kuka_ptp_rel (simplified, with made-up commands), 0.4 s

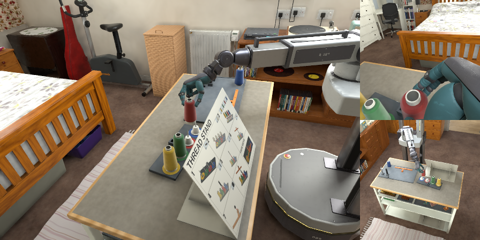R joints -28 92 130 20 -41 33, 698 434 189, -1 68 -73, 100 2 0, 38, tips 15 17 122, 24 70 123, 7 71 123, -8 29 64, -17 31 56. Torso joints 622. Base. Camera 415 1202 703, 32 -74 -59, -94 -34 -8

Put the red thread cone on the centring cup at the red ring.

PTP_REL {A1 -0.02, A2 0.05, A3 3.7, A4 1.18, A5 -0.47, A6 -2.12}
GRIP(23.4)
SET_thumb({thumb_x 0.1, thumb_y 0.1, thumb_z 0.0})
SET_index({index_x -0.3, index_y -2.5, index_z -0.2})
SET_middle({middle_x 0.4, middle_y -1.4, middle_z -0.3})
